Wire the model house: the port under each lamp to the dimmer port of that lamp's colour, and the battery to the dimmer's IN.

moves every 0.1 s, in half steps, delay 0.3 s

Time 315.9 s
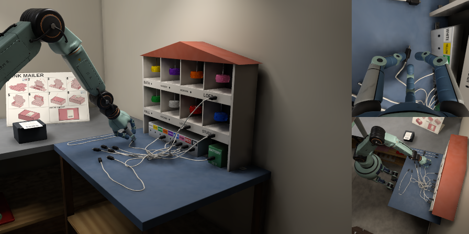C514 R449603581542571557589457489009t500488644i510505643m489507643e395489500

R505496491512484499500i508505504
R506496494507482504500m492505504
R508496493504482505500
R508496493504482505500
R507498492503482506500
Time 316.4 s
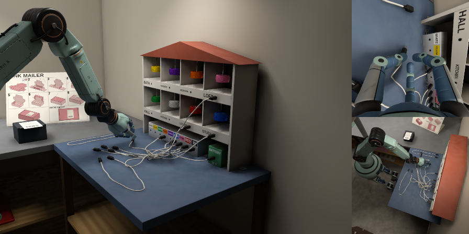C514 R450601579535562570589454496021t500481647i516509646m484509646e399489497

R508498493501482507500
R509498491499482506500
R509498491497480505500
R512498491497482505500
R509500491495488504500
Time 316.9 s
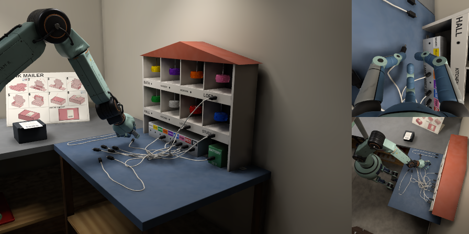C514 R452601578521562575591459509022t500481647i517510647m484510646e404490494

hold
R500500500
hold
hold
R494502515497492501500
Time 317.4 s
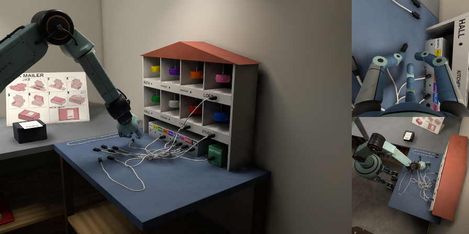C514 R453601576512565575591462518022t500481647i517510647m484510646e406491492

R490508531493484501500
R491518534490480501500
R492526527490482501500
R496526516496490500500
R498526508498496499500
R500522504
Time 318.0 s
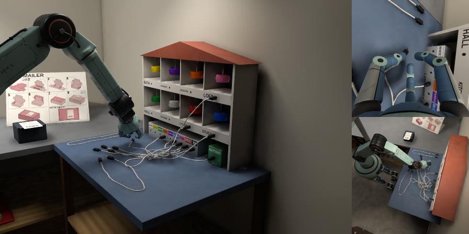C514 R451604582502569572588464532022t500481647i517510647m484510646e408496496

R501520503
R500512500
hold
hold
Rt500497501
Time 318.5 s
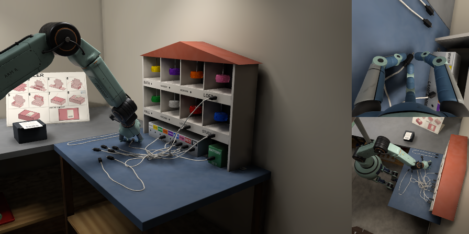C514 R451609584500569572587464534021t500483646i517510647m484510646e409500498

Rt500496501
hold
Rt500495502
Rm499500501
Rt500501502i495497500m503498501
Rt500502501
Rt500503501m504497500
Rt500504501i495497500m505496500
Rt500498501i495497500m500499500
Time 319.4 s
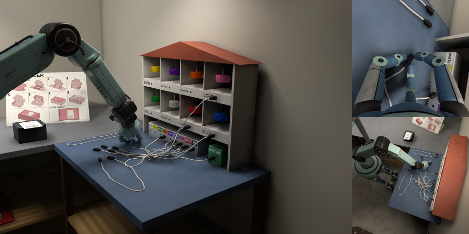C514 R451609584500569572587464534016t500485646i514508647m486509647e409500498

Ri495497500m500499499
Rt500499500i499499499m502497498
Rt500505499i495498497m508494497
Rt500509497i491496494m512492494
Rt500511495i488494493m514490492
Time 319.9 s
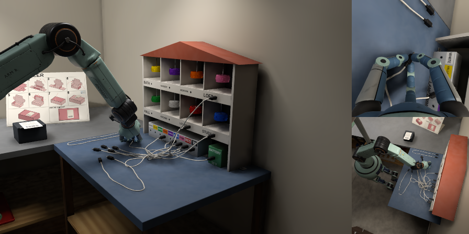C514 R451609584500570572587464534010t500486646i509505647m487509647e409500498

Ri490494494
hold
Ri490495494m511489493
hold
hold
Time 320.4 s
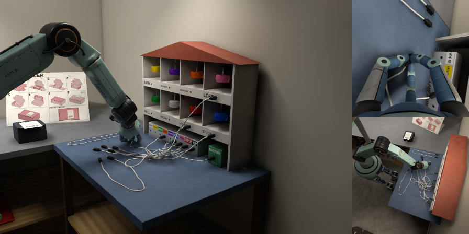C514 R451609584501569572587464534006t500488646i508504646m490508647e409500498

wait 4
Rm510488492
hold
hold
hold
Rt500519489i479489485m521481483
Rt500531478i466481468m534475466
Rt500537470i461478456m540472453
hold
Rt500533472m537473454
Rt500529477i471483467m532473460
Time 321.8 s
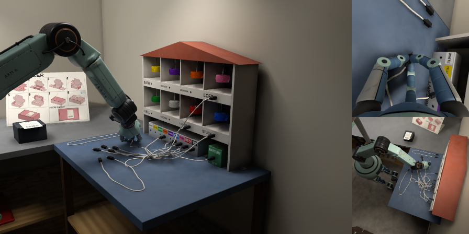C514 R451608584501569572587464534000t500493643i499500640m498510644e409500498

Rt500498504i510505507m495491504
Rt500506500m500485495
Rt500510496m501485493
R501510503i512505507m501485493
Ri510504506m504484492
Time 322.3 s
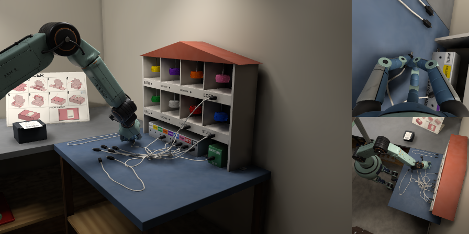C514 R451608583501569572587464534001t500491646i499501641m501514646e409500498

hold
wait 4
Ri508503505
hold
hold
hold
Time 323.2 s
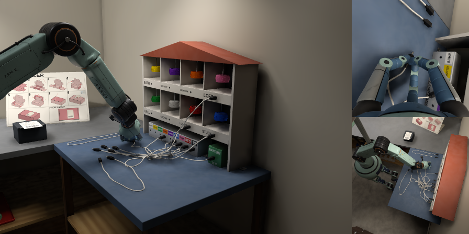C514 R451609584501569572587464534000t500492646i501502642m499513644e409500498

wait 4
R500504500t500494501i513506505m490496503
R500502500t500488501i516509505m485499503
R500498500i515509504
R500498500m485500503
Ri503502500m485499503
Ri501500500m489499503
Rm492497502
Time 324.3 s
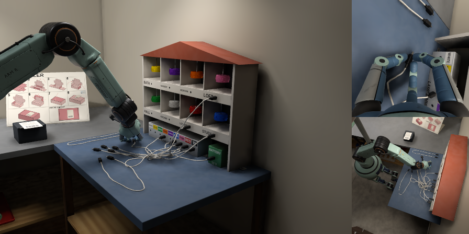C514 R451608584501570572587464534019t500481647i515510646m492513644e409499498

Rm499497501
Rm501497500
hold
Rm501498499
Rm501498499
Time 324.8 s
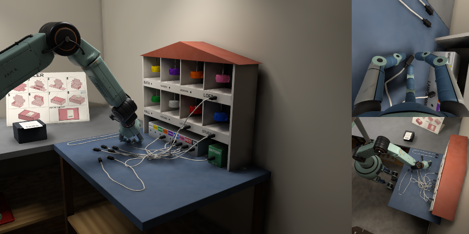C514 R451608584501570572587464534026t500480647i517510646m481511647e409499498

hold
Rm501500500
hold
R500502500t500499500
R503506499
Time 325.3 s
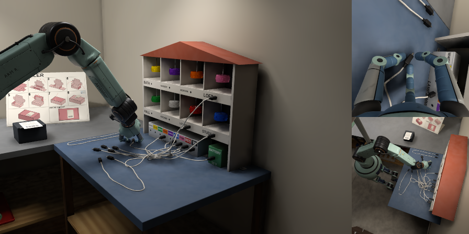C514 R451608584501570572587464534024t500480647i517510646m482509646e409499498

R503508499
R503508499
hold
hold
Rt500503501i496498500m504498500
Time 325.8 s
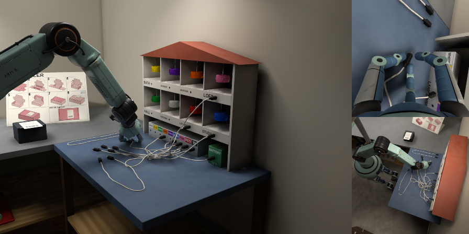C514 R451609584500569572587464534023t500481646i517510646m483510647e409500498

hold
Rt500503501i496497500m504498500
Rt500504501i496497500m504497500
Rt500499501i496497500m500499500
Rt500498500i496498500
Ri495498500
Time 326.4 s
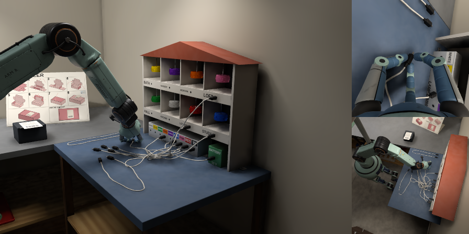C514 R451609584500570572587464534015t500486646i514508647m486509647e409500498

Ri495498500
Ri495497500
Rt500501500i498498498m503498498
Rt500505498i494496495m508495496
Rt500508496i490495492m512492493
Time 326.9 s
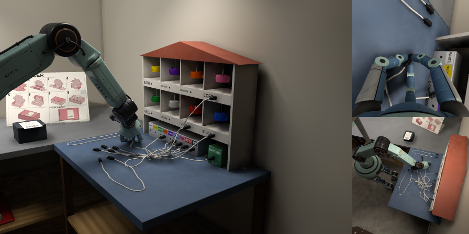C514 R451609584501570572587464534011t500485646i508505647m486509647e409500498

R503504499t500508496i490495494
Rt500508496
hold
hold
hold
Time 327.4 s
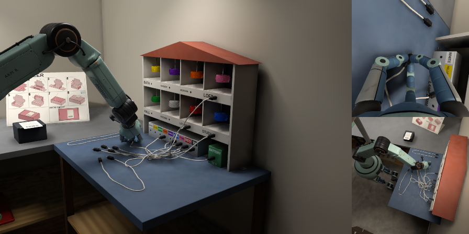C514 R451609584501569572587464534007t500487645i506503645m489507646e409500498

hold
hold
Rt500508496i491496495m509492494
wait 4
Rt500506499i503502500m506496497
Rt500505499
hold
Ri503501500m505493497
Ri503501500m505493497
Ri503501500m505494497
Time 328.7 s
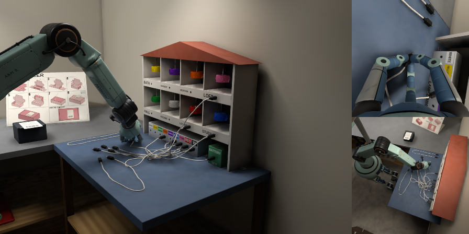C514 R451609584501570572587464534008t500488646i508505645m489509646e409500498

Ri503502500
hold
hold
R502504501
R502506501m505495497
hold
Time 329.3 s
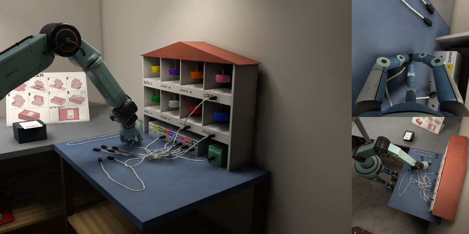C514 R451609584501570572587464534011t500488646i513507645m489509646e409500498

hold
Rm505495497
Rt500518493i500501502m516487488
Rt500519492m518486486
Rm517485486
Rt500514492m514481487
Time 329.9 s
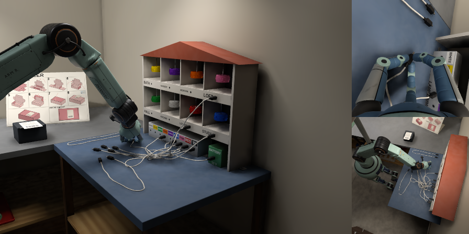C514 R451609584500570572587464534011t500488646i513507645m490510646e409500498

Rm512480489
Ri500499499m511480489
R500502500
Rt500514492m510480489
hold
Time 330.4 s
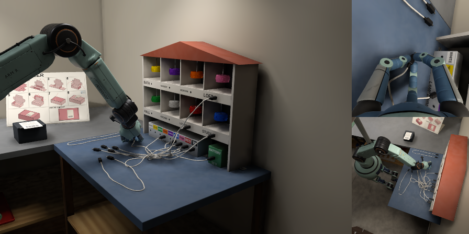C514 R451610584501570572587464534009t500492646i513508647m494514644e410501498

hold
R500488500501500498500
R501470498503502499500
R503454490505506498500
R509444480507510499500
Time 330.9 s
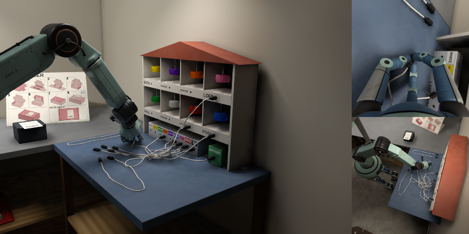C514 R451609584501570572587464534009t500492646i513507646m493513644e409500498

R515434465509516500500
R519426453510522499500
R523422449507530495500
R529422447502536492500
R536426451492542489500
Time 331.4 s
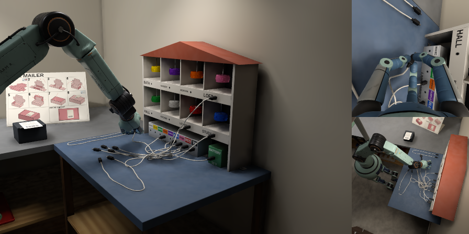C514 R455593577511564576590461520009t500492646i513507646m493513644e404488490

R541426454484546487500
R543430455481546492500
R545434458481546497500
R544444469484538500500
R534458480485528506500
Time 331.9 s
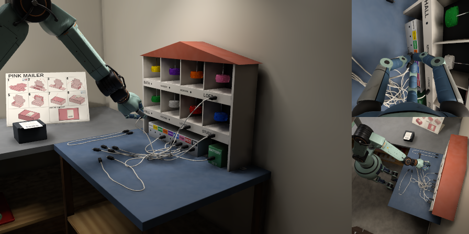C514 R464574564541566563588453492009t500492646i513507646m493513644e391473480

R530466482486522509500
R528466481489522508500
R543458471498526508500
R561450463510528507500
R574450456521526502500
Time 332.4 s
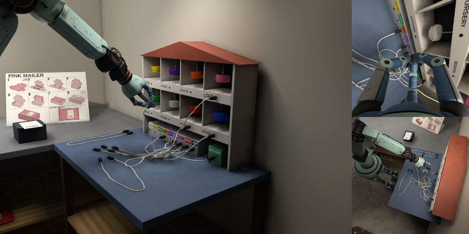C514 R474562556554575539584453473009t500492646i513507646m493513644e388470478

R577454455527522496500
R576458461525518491500
R574466472519514490500
R563482489511508492500
R547496505504504493500
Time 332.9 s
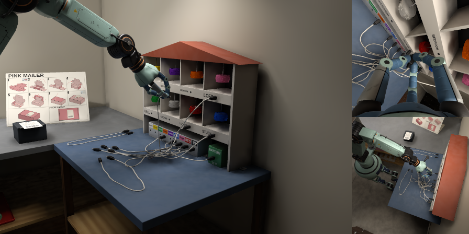C514 R492549545560571537577462448009t500492646i513507646m493513644e391470474

R527502508
hold
hold
hold
hold
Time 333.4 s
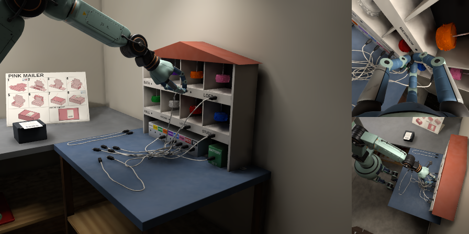C514 R505546544566565538571462441009t500492646i513507646m493513644e396474475

R503502504
R505502507502502501500
R505502507
R506504506
R507504504
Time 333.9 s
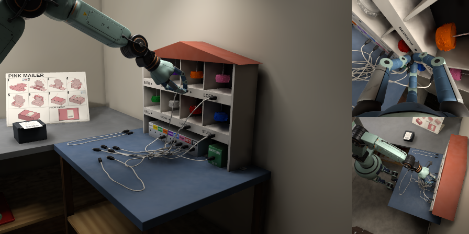C514 R505546545566564538571462441009t500492646i513507646m493513644e396474476

R507502504
R507500504
R507500504500498500500
R508500502500494500500
R508500502500492500500
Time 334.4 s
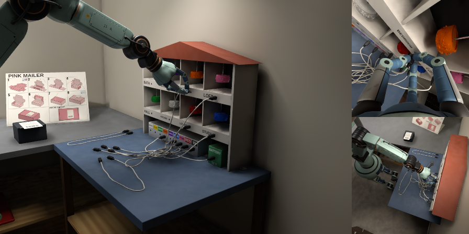C514 R507547546566565538571462441009t500492646i513507646m493513644e398476477

R507500504500498500500
R504500509500506500500
R502502513500512500500
R503502511501514498500
R506502506501504498500
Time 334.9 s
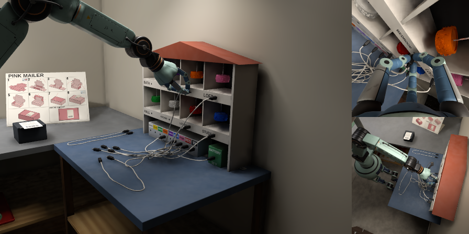C514 R508547546565565539573463442009t500492646i513507646m492512644e398476477

R510500503500490500500
R513502498500484500500
R514502499501486498500
R509502505501496498500
R506500510500508500500
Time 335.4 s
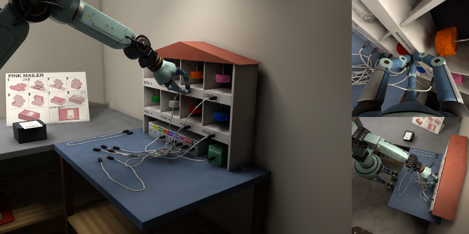C514 R508547547566565538572462441010t500492646i513507646m491512644e399476477

R508502511500508500500
R508502507501504498500
hold
hold
hold
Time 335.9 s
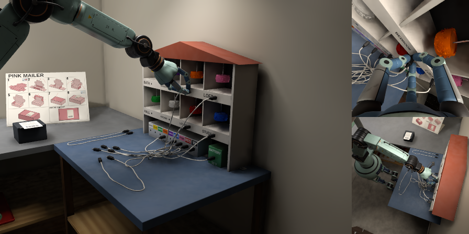C514 R508547547566565538571462441010t500491646i513507646m491511644e399477478

R510502503500488500500
R512502502500476500500
R513502500500476500500
R514502503501482498500
R512502507501496498500
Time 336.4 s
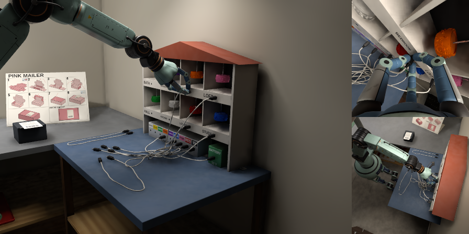C514 R508547547564565542575462445010t500491646i513507646m490511644e400477476

R510502510501510498500
R509502514500518500500
R509500514501516498500
R512502511501504498500
R515502506503490499500
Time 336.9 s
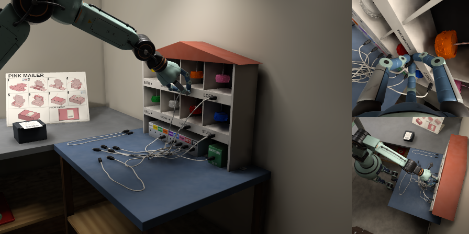C514 R509547547562565543576462447010t500491646i513507646m490510644e400477477

R516502504502482501500
R516502504501482498500
R514504508501496498500
R510502510501510498500i502502502
R509502514500518500500i503504503
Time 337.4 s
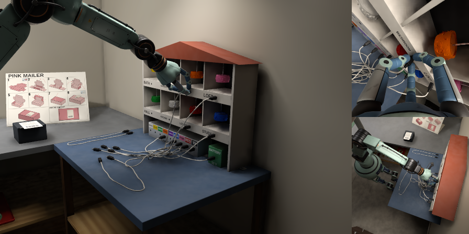C514 R510547547559565548580463453009t500491646i512506645m489509644e401478476

R509502512500516500500i505506505
R510502510501504498500i507508506
R514502508501492498500i510510507
R514502508501490498500i514512506
hold
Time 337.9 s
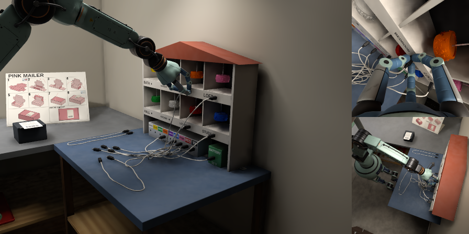C514 R509547547563565542575462446008t500491646i510506646m489510644e400478477

hold
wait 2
R510502507t500508496i502501500m508492495
R508500507t500501500i500501500m501500500
R506500506t500498500i502501500m498501500
R504502502t500496500i505503501m497502500
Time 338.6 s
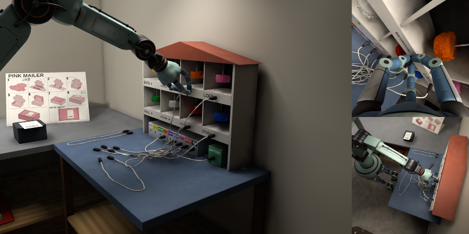C514 R510547547562564545577462449008t500491646i509506646m488510644e401478477

R500502500t500491499i510505501m494502500
Rt500490499i511506502m492502501
Rt500494500i512506503m495500502
Ri512506504m500498502
Rt500501501i513506505m503497501
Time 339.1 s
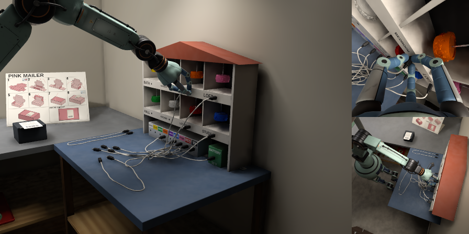C514 R510547547562564545577462449016t500484646i510506644m484512645e401477476

Rt500501500i513506504
R502500501i509504504m501499500
R493498496499500502500t500501500i506503504m501499500
R483496489498500504500i506503504
R473492479496500503500
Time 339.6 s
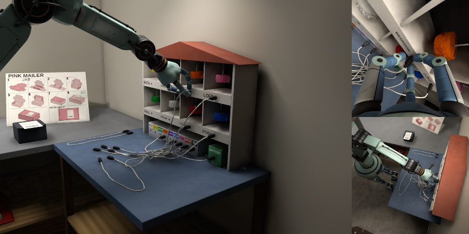C514 R510547547562564545577462449021t500480647i513508644m483510647e400477476

R462486473495500502500i500500499
R450474471485494499500i498499499
R437468473472486496500
R431486485463480496500
R432512500460478494500
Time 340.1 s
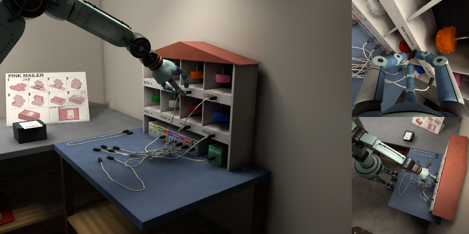C514 R503545542561567543578461451023t500481647i518510647m483509647e393471472

R442536510465476488500
R454546514473472483500
R461550513482466479500
R464548512492464477500
R470536509499472486500
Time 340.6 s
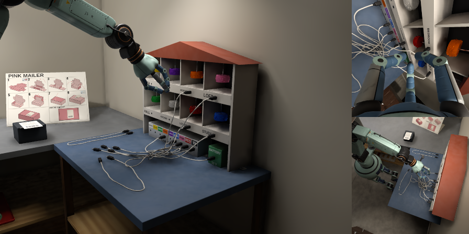C514 R485548541560573533580441485022t500481647i517510647m483509647e384466471

R483522507501482494500
R495514502501488494500
R493512501501488494500
R487516502502486496500
R486518504501484498500
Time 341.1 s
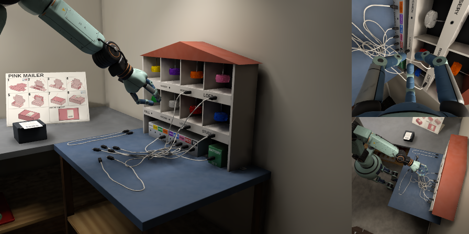C514 R479556543560567544573432504022t500481647i517510647m483509647e384466470

R486520504503482499500
R481530506506468501500
R474542506510456503500
R472548505511452508500
R473548508511448513500
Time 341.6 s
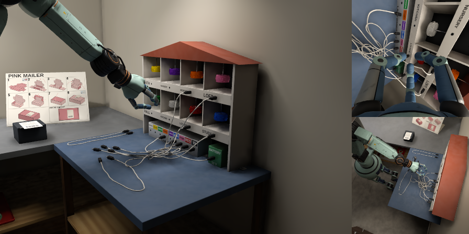C514 R475560544555563555569429513022t500481647i517510647m483509647e386467470

R475548509508444518500
R474550511506442522500
R473552513503438524500
R474554515496434525500
R470562518489428524500
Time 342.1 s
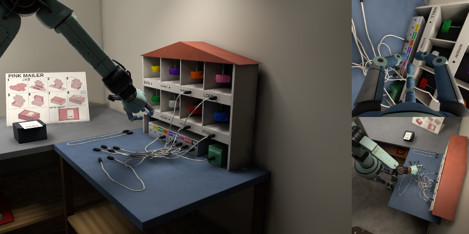C514 R465574547509561579564436543022t500481647i517510647m484509647e402476472

R466566520484428521500
R458572523479434518500
R458568523479448514500
R462558520487470511500
R473542513496490507500
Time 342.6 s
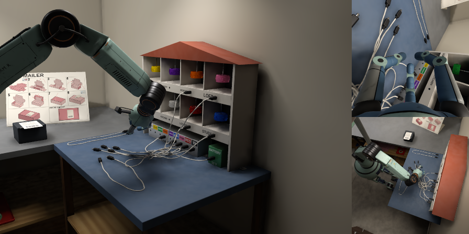C514 R456589551454564562539452578022t500481647i517510647m484509647e421502483

R485520506498498504500
hold
hold
hold
R500500500
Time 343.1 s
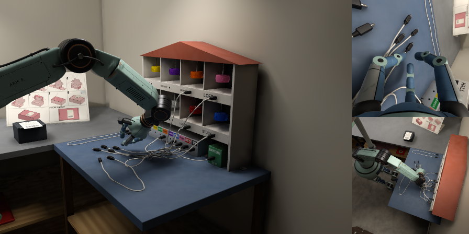C514 R448600554438564546526462589022t500481647i517510647m484509647e424512489

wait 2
R485502510500494500500
R468506521500488500500
R458514527500486500500
R459522526500486500500
R475526516
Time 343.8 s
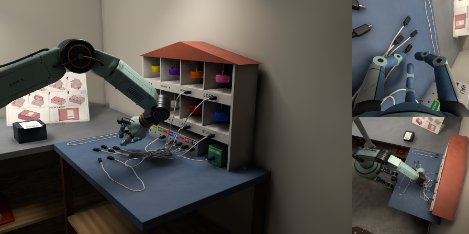C514 R443601557436564542521462590022t500481647i517510647m484509647e423512491

R490528506
R496526503
R497522501
hold
R500506500
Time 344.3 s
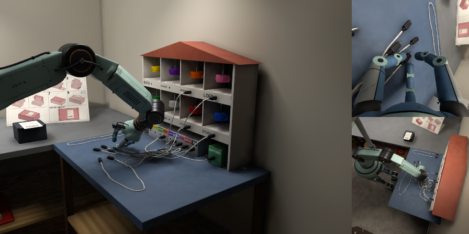C514 R438608560434564539517462591022t500481647i517510647m484509647e422516495

Rt500497501
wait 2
Rt500520494i496498500m518489492
Rt500521493m519488490
hold
R500500500t500512494m512486491
Rt500510495m511483491
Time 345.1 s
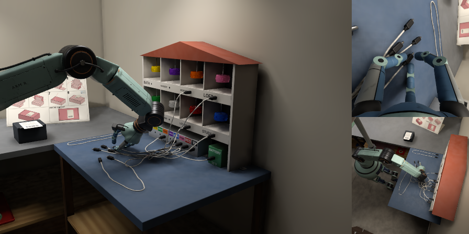C514 R438609560434564539517462591013t500489645i515509647m489509646e422517495

hold
Rt500511495m510483492
hold
Rt500512494
hold
